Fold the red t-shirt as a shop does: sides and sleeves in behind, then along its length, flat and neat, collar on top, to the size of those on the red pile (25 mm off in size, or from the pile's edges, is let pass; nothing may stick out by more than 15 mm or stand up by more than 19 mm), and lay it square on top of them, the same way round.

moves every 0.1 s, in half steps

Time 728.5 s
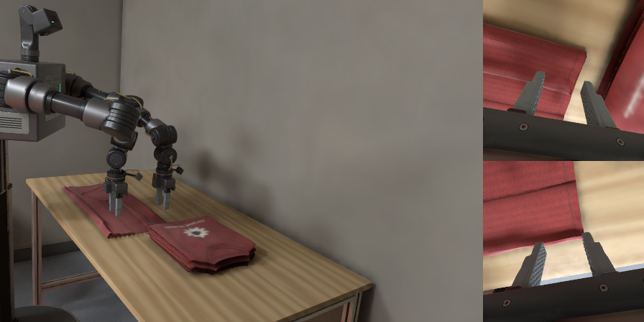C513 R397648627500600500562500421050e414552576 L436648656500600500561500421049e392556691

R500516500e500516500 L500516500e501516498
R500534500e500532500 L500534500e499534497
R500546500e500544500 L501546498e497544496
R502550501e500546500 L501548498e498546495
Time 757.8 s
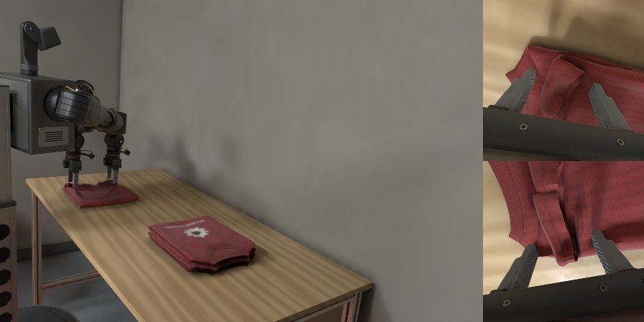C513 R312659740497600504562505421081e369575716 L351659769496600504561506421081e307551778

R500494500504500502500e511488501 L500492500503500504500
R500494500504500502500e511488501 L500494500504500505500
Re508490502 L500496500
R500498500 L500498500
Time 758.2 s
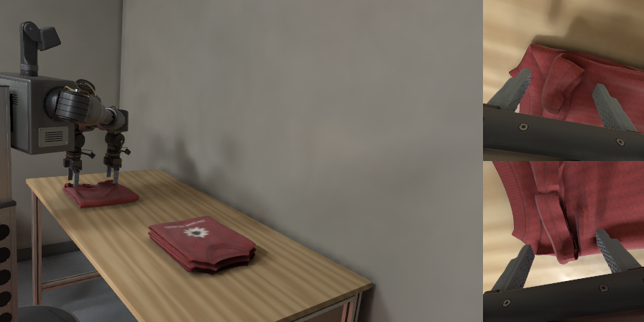C513 R313658740495600506561508422084e370573717 L351658769494600507561509421084e309550776

hold
hold
hold
R501488498502500501497e508484502 L501488498500500500497
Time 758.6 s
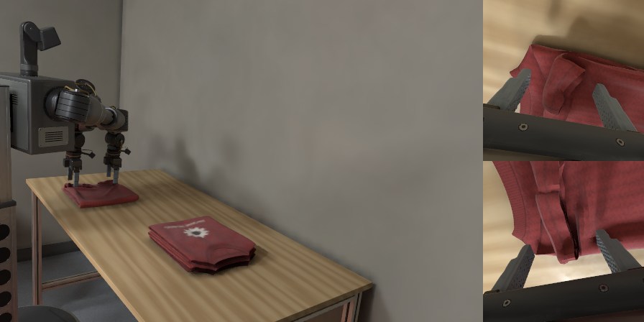C513 R312658740495600506562508422084e370573717 L351658769494600507561509421084e309550776

R502476496504502502500e512472504 L501476498
R504474497504502502497e512472504 L499474497503500499500
R502480496503500504500e514474503 L498480495503500499497
R503488495501500503497e510476503 L501486494
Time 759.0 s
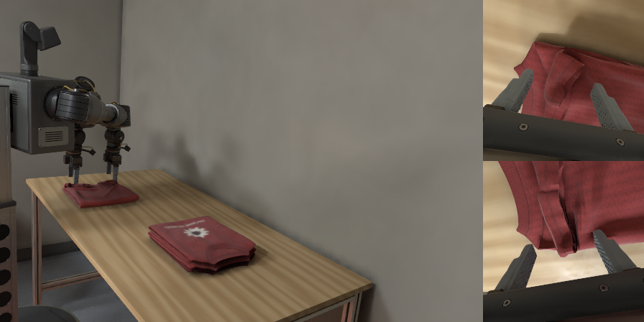C513 R313653739494599509561511421078e373567718 L351653769494600508561510421078e309546777

R506496492e508480502 L506492494502500501497
R507498490502500501497e509486500 L507498490
R508498489e512488499 L508500489501500503497
R511498488500500500497 L509498487
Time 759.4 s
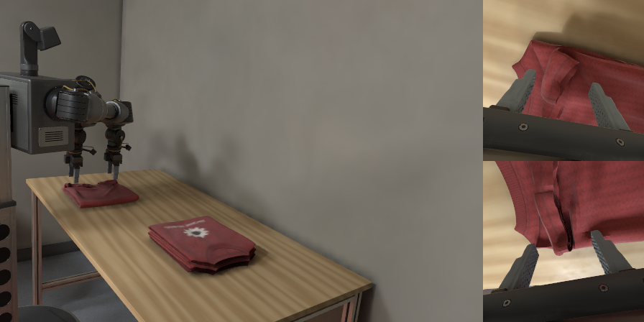C513 R314652737493599510561512421072e375564718 L352652767493599509561511421072e311546775

R510498485500500500500 L510498485500500500497
R510498485502500501497 L512500486
R511500483 L513500484502500501497
R514504482499500502497 L514502482
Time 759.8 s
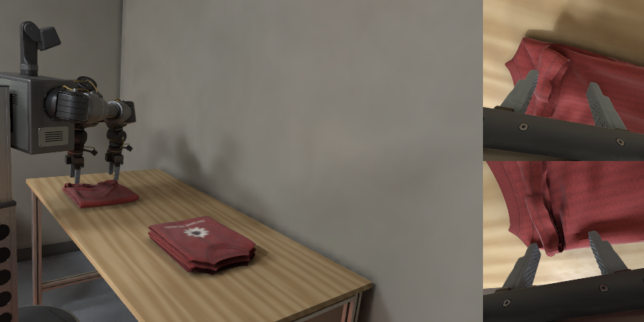C513 R317652734493599510561513421066e378564717 L355652764493599509561512421066e313546773

R515508481 L516506479500500500497
R514512482500500500497 L514512482
R510514485 L510516485500500500497
R505518491500500500497 L505518491
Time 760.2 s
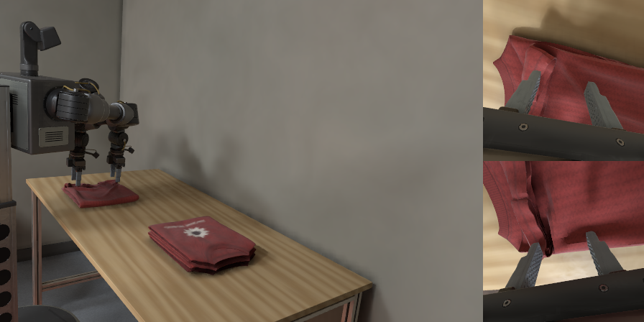C513 R319654731492599510560513421060e381566716 L357654760493599509561512422060e317549770

R503520495 L503520495500500500497
R503522499500500500497 L503522499
R503524499 L503524499500500500497
R501528498500500500497 L500528500
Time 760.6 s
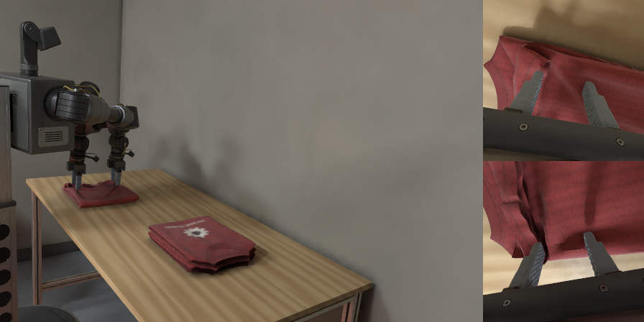C513 R320659730492599510560513421054e382569715 L358659759493599509561512422054e318552769

R500528500e498526495 L500528500501500498497
R500518500500500500497e498524495 L498518499
L498506499500500500497
R500500500500500500497
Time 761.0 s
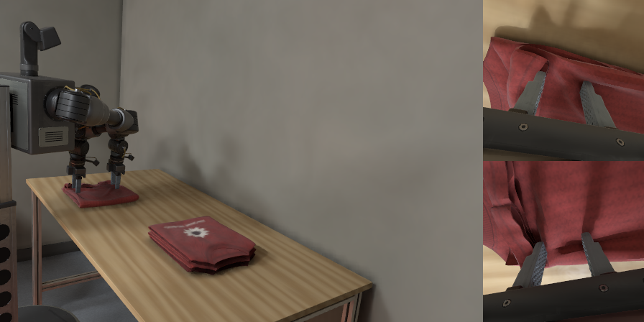C513 R320663730492599510561513421048e382573714 L358663759493599510561512422048e318556768

L501500498500500500497
R500500500500500500497
L500500500500500500497
R500500500500500500497
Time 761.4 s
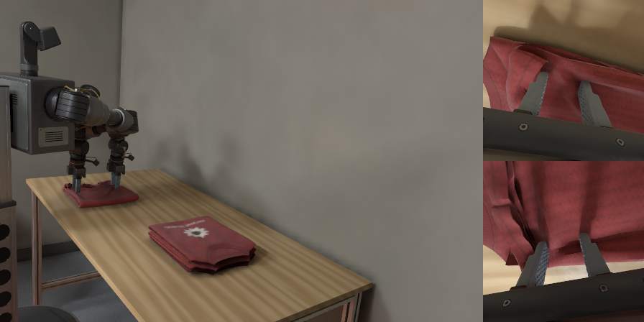C513 R320663730492599510561513421042e382573714 L358663759493599509561512422042e318556768

L500500500500500500497
R498500499500500500497
R498502499 L500502500500500500497
R500504500500500500497 L500504500
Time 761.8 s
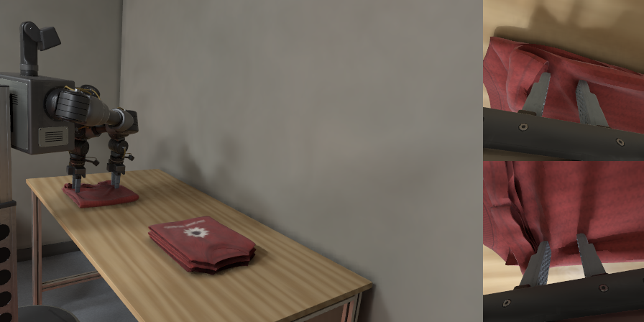C513 R320664730492599510561513421036e382574714 L358664759493599509561512422036e318556768

L500504500500500500497
R500502500500500500497 L500504500
R500504500 L499504502500500500497
R499504502500500500497
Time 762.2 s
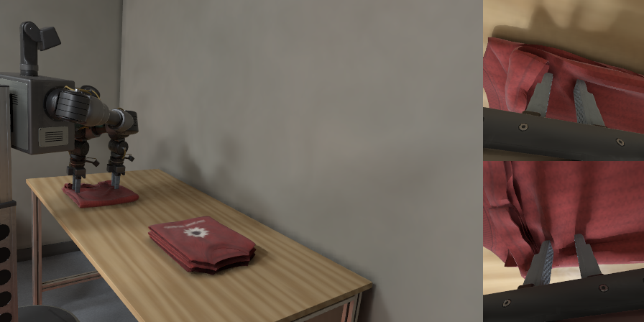C513 R320664730492599510561512421030e382574714 L358664759493599509561512422030e318557768

L500502500500500500497
R498502499500500500497 L500504500
L498504499500500500497
R500504500500500500497 L498504499
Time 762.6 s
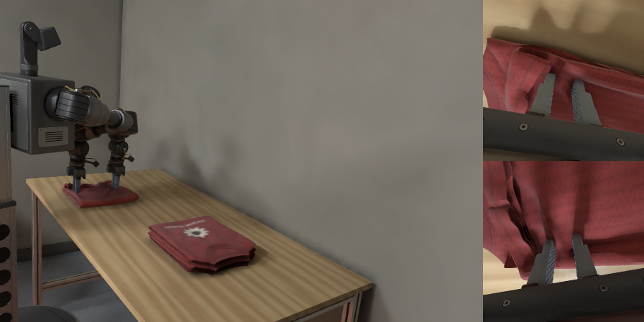C513 R320665730492599510561512421024e381574714 L358665760493599509561512422024e318557768

L500502500500500500497
R500502500500500500497
L500500500500500500497
R498500499500500500497
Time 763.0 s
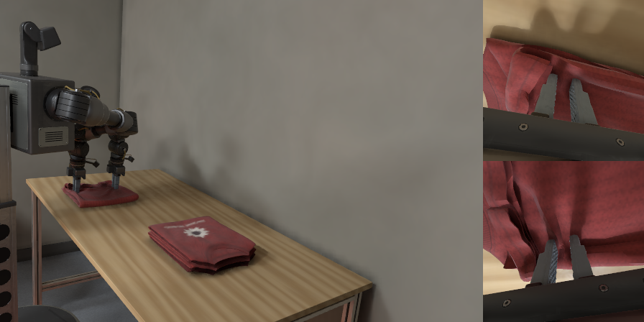C513 R320665730492599510561512421019e381575714 L358665760493599509561512422018e318557768

L500500500500500500497
R500500500500500500497
L500500500500500500497
R500500500500500500497
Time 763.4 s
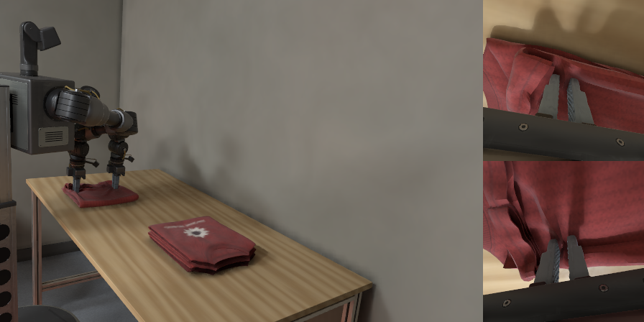C513 R320665730492599510561512421013e381575714 L358665760493599509561512422013e318557768

L500500500500500500497
R500500500500500500497
L500500500500500500497
R500500500500500500506
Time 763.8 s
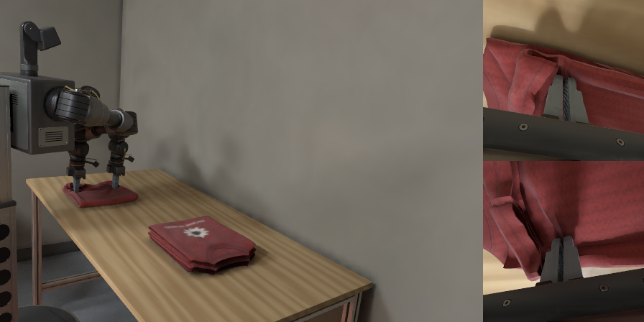C513 R320665730492599510561512421003e381575714 L358665760493599509561512422004e318557768

L500500500500500500505
hold
hold
L500500500500500500497
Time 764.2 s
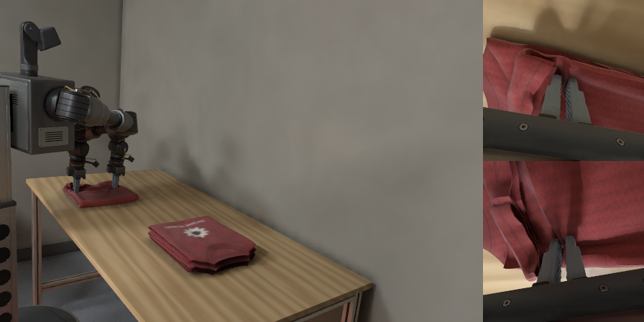C513 R320665730492599510561512421008e381575714 L358665760493599509561512422009e318557768

hold
hold
L500500500500500500506
hold
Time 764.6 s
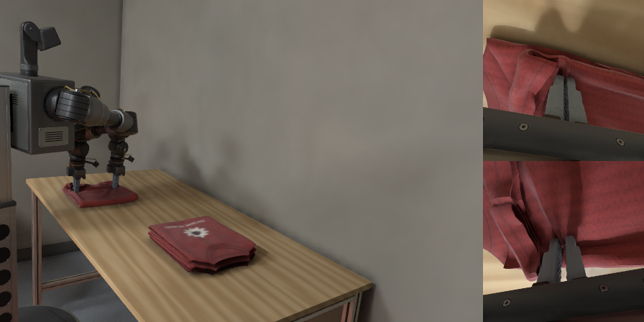C513 R320665730492599510561512421008e381575714 L358665760493599509561512422002e318557768

hold
hold
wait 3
R500500500500500500510 L498502499500500500511
R500502500
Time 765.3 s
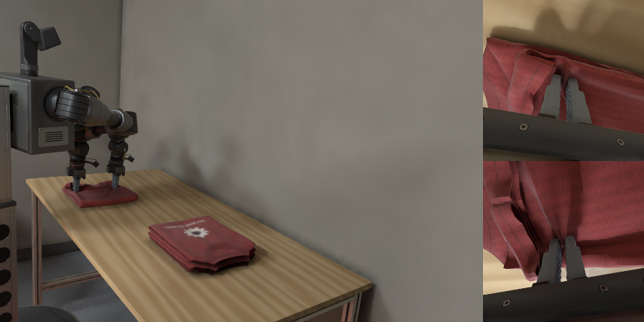C513 R320665730492599510561512421015e381575714 L358665760493599509561512422016e318557768

L500502500
R500502500 L500502500
R500502500500500500506 L500504500500500500506
hold
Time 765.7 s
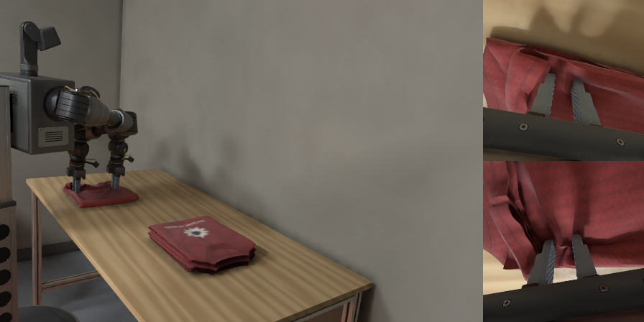C513 R320666730492599510561512421024e381575714 L358666760493599509561512422024e318558768

R500502500
hold
R500502500
L500504500
R501502498
hold
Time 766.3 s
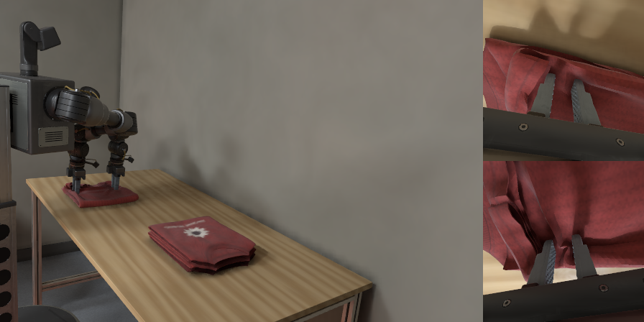C513 R320666730492599510561512421024e381575714 L358666760493599509561512422024e318558768

R500504500500500500505 L500500500500500500505
R499502502 L499502502
R498500504500500500510 L498502504502500501509
R497502505 L496502503
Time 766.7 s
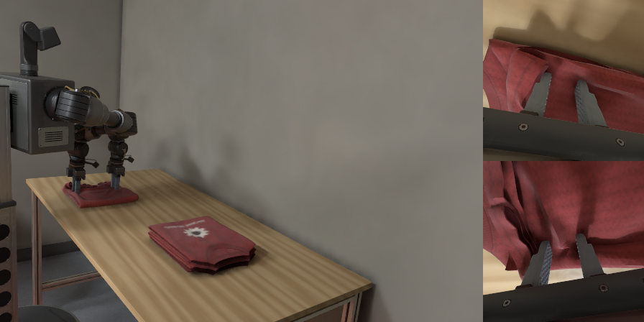C513 R320666730492599510561512422034e381575714 L358666760493599509561512422033e318558768

R497502505500500500505 L496502503500500500506
R495500504 L496502507
R495502504500500500506 L496502507500500500505
R495502504 L496502507
